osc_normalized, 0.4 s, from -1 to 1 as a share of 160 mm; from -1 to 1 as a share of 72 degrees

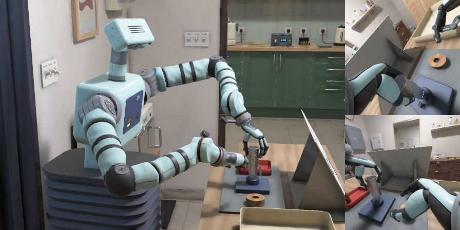R 506 -94 143, -3 77 -64, 100 8 5, 25, tips 13 13 104, 12 65 105, 5 37 62. L 546 54 142, -1 -1 -100, -96 27 1, 38, tips 13 -14 104, 18 -65 106, 3 -64 105. Camera 726 -1706 729, -26 93 -24, 96 26 -1

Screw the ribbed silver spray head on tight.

[0.000, 0.000, 0.000, 0.000, 0.000, 0.000, 0.37, 0.000, 0.000, 0.000, 0.000, 0.000, 0.000, 0.000, 0.000, 0.000, 0.001, 0.001, 0.003, 0.000, -0.001, 0.566, 0.06, 0.000, 0.000, 0.000, 0.000, 0.000, 0.000, 0.000, 0.000, 0.000]
